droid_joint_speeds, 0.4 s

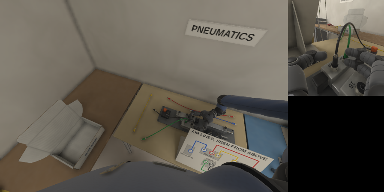R joints 56 57 -103 73 -69 74 63, 495 -373 89, -38 92 -14, 92 39 4, 43, tips 0 -34 159, 15 32 160, -15 32 160. Torso joints 916. Base. Camera 131 -8 923, 60 2 -80, 2 -100 -1

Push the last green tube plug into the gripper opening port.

[0.39, 0.03, -0.24, 0.14, -0.18, -0.28, -0.08, 0.72, 0.000, 0.000, 0.000, 0.000, 0.000, 0.000, 0.000, 0.000, 0.000, 0.000, 0.000, 0.000, 0.000]
